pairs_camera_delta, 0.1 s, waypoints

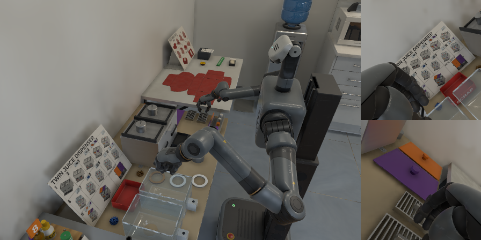R 160 -69 1859, -8 79 61, -96 -23 18, 26, tips 16 26 124, 25 68 125, 6 68 125, -13 40 67. L -47 186 996, -9 78 61, 91 31 -27, 17, tips 17 -30 123, 25 -64 124, 6 -63 125, -13 -40 66. Base. Camera 1115, 1 -81 -59

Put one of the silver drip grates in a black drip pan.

R: position x=+0 y=+0 z=+0 grip=-1 thumb thumb_x=+0 thumb_y=+0 thumb_z=+0 index index_x=+0 index_y=-1 index_z=+0 middle middle_x=+0 middle_y=+0 middle_z=+0 ring ring_x=+0 ring_y=+0 ring_z=-1 | L: position x=+0 y=+0 z=+1 rotation rx=+0.0 ry=+0.2 rz=+0.3 grip=+1 thumb thumb_x=+0 thumb_y=+0 thumb_z=+0 index index_x=+0 index_y=-1 index_z=+0 middle middle_x=+0 middle_y=+1 middle_z=+0 ring ring_x=+0 ring_y=+0 ring_z=+0
